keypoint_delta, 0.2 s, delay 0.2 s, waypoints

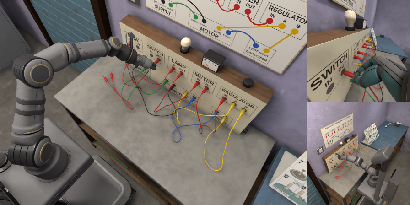R -4 746 641, 40 79 46, 76 0 -65, 0, tips 13 32 104, 14 46 105, 5 36 60. Base. Camera 1739, 0 86 51, 100 0 0

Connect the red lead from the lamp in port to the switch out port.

R506496510t501514495i502486494m500500496 B500500500
